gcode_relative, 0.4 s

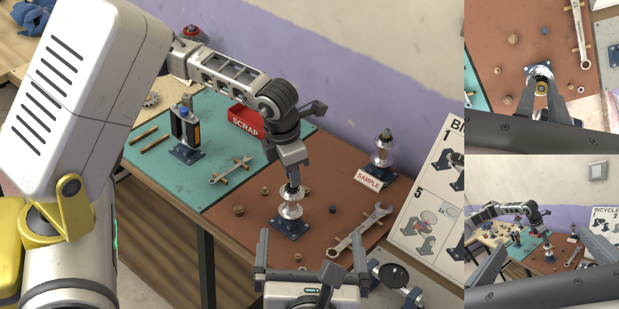R 373 -93 391, 25 97 -8, 97 -24 3, 110. L 450 281 149, 21 3 -98, 15 -99 0, 19. Base. Camera 188 -624 1035, 11 74 -66, 99 -16 -1

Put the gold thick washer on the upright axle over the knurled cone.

T2 G91 G1 X0.1 Y0.0 Z-5.1 A0.0 B0.0 C0.0 S14.8
